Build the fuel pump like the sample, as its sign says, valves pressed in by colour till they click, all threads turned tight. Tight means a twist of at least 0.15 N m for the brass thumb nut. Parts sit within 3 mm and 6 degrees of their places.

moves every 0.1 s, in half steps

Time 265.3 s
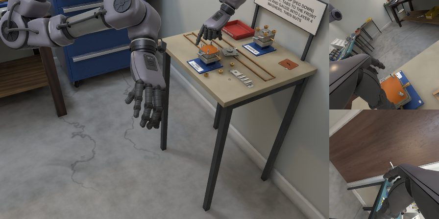C542 R484631388464587466556490417096t515488623i526605624m505606625r484606622l460602603e407604433 L550675555500600499587500549071t515512623i526395624m505457576r489460566l473462560e506601598

L504500504500486500500t500493501i499511501
L511500509500472500500t500490501i499513501
L517500515500452500500t500489501i499511497
L522500522500438500500t500490499i499511492
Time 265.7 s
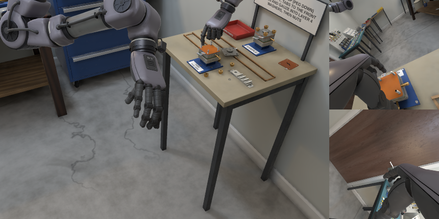C542 R484631388464587466556490417096t515488623i526605624m505606625r484606622l460602603e407603433 L553675557501600500571500570052t515501625i524412624m505457575r489460566l473462560e507597604

L526498526498430500500t500489493i499511487
L528498524498426500500t500489488i499510487
L526500524498426500500t500489485i499509492
L526500524498424500500t500490490i500504497
